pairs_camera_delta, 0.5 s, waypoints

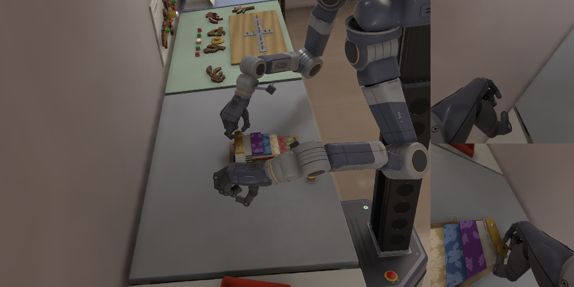R 80 -28 1494, 14 79 60, -73 49 -48, 16, tips 17 25 106, 17 69 108, 6 44 71, -10 40 63, -21 40 57. L 31 134 1073, -42 78 47, 88 48 -1, 18, tips 17 -24 107, 17 -70 108, 6 -44 74, -10 -40 66, -21 -39 60. Base. Camera 944, -14 -79 -60

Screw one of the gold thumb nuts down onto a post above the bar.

R: rotation rx=-8.1 ry=-44.7 rz=-34.3 grip=-1 thumb thumb_x=+1 thumb_y=+0 thumb_z=+0 index index_x=+0 index_y=+0 index_z=+0 middle middle_x=+0 middle_y=+0 middle_z=+3 ring ring_x=+0 ring_y=+0 ring_z=+3 little little_x=+0 little_y=+0 little_z=+2 | L: position x=-1 y=+0 z=+0 rotation rx=+0.4 ry=-0.2 rz=-0.2 grip=+1 thumb thumb_x=+0 thumb_y=+0 thumb_z=+0 index index_x=+0 index_y=+0 index_z=-1 middle middle_x=+0 middle_y=+0 middle_z=-1 ring ring_x=+0 ring_y=+0 ring_z=+0 little little_x=+0 little_y=+0 little_z=+0 | base forward=+0 left=+0 turn_left=+0.0
